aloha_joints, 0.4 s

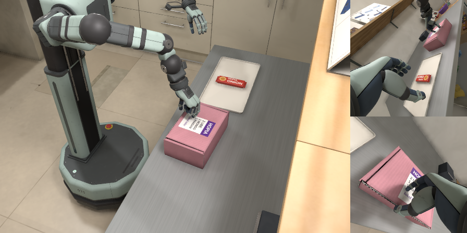R joints 116 24 47 89 53 2 -13, 580 -189 920, -17 2 -99, 96 -23 -17, 29, tips 12 8 105, 13 63 105, 5 36 62, -9 34 55. L joints 136 91 40 128 25 -2 -94, 456 242 993, 32 -28 -90, -68 59 -43, 62, tips 13 -2 105, 18 -76 105, 3 -77 105, -11 -77 102. Torso joints 730. Base. Camera 893 -1061 1779, -28 67 -69, 93 38 -1
[2.373, 1.580, 0.700, 2.230, 0.437, -0.035, -1.643, 0.77, 0.013, -0.002, 0.105, 0.018, -0.076, 0.105, 0.003, -0.077, 0.105, -0.011, -0.077, 0.102, 2.028, 0.413, 0.825, 1.547, 0.931, 0.041, -0.225, 0.36, 0.012, 0.008, 0.105, 0.013, 0.063, 0.105, 0.005, 0.036, 0.062, -0.009, 0.034, 0.055, 0.730, 0.000, 0.000, 0.000]

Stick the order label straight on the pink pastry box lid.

[2.373, 1.578, 0.699, 2.230, 0.436, -0.035, -1.642, 0.77, 0.013, -0.002, 0.105, 0.018, -0.077, 0.105, 0.003, -0.077, 0.105, -0.011, -0.077, 0.102, 1.933, 0.289, 0.782, 1.182, 0.868, -0.125, -0.371, 0.43, 0.012, 0.008, 0.105, 0.013, 0.075, 0.105, 0.005, 0.036, 0.062, -0.009, 0.034, 0.055, 0.730, 0.000, 0.000, 0.000]
